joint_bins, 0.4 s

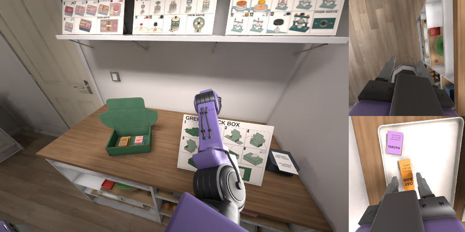R joints 128 55 -56 52 26 -71 100, 206 -825 52, -24 -11 -96, -44 90 1, 50. L joints 108 44 82 118 -66 -99 105, 484 113 166, 34 0 -94, -1 -100 0, 60. Torso joints 746. Base. Head -59 36. Camera 95 -75 618, 42 -69 -59, -86 -52 0

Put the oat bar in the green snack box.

119 131 135 125 127 129 130 136 128 128 128 128 128 128 128 163 128 128 128 128 128 128
